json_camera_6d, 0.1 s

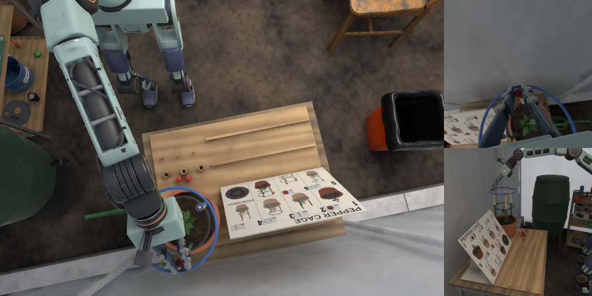R -97 259 656, 19 75 63, -96 29 -5, 19. Base. Camera 1097, 0 -17 -99
{"arm": {"position": [-0.097, 0.259, 0.656], "rotation": [0.219, 0.595, -0.773, -0.956, 0.289, -0.048], "gripper": 0.019}, "base": [0.000, 0.000, 0.000]}

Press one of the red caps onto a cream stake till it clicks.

{"arm": {"position": [-0.097, 0.258, 0.655], "rotation": [0.219, 0.596, -0.773, -0.956, 0.289, -0.048], "gripper": 0.036}, "base": [0.000, 0.000, 0.000]}
